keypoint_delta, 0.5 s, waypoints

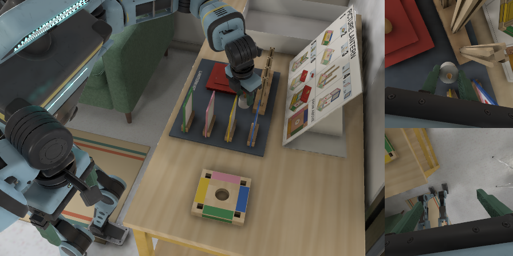R -215 613 340, 0 100 0, -39 0 -92, 110. L 170 837 870, 17 98 12, 61 -1 -79, 36. Base. Camera 904, 0 75 66, 100 0 0

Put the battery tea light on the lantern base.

R500500500 L492394467475502527519501470 B500500500
